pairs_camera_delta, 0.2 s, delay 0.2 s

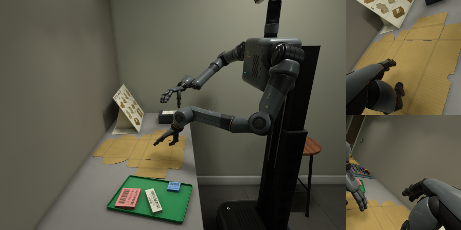R -6 -72 1373, -22 97 -14, -76 -26 -60, 96, tips 17 -13 122, 29 106 123, 6 107 125, -18 107 121. L 3 179 1172, 13 96 26, 78 6 -63, 59, tips 25 -72 103, 33 -142 96, 6 -152 101, -22 -144 97. Base. Camera 1462, -2 -94 -35

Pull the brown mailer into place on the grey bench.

R: position x=-20 y=+99 z=-12 rotation rx=+12.0 ry=+16.0 rz=+0.2 thumb thumb_x=+0 thumb_y=+0 thumb_z=+0 index index_x=+0 index_y=+0 index_z=+0 middle middle_x=+0 middle_y=+0 middle_z=+0 ring ring_x=+0 ring_y=+0 ring_z=+0 | L: position x=+1 y=+9 z=+4 grip=+1 thumb thumb_x=+0 thumb_y=+0 thumb_z=+0 index index_x=+0 index_y=+0 index_z=+0 ring ring_x=+0 ring_y=+1 ring_z=+1 | base forward=+0 left=+0 turn_left=+0.0
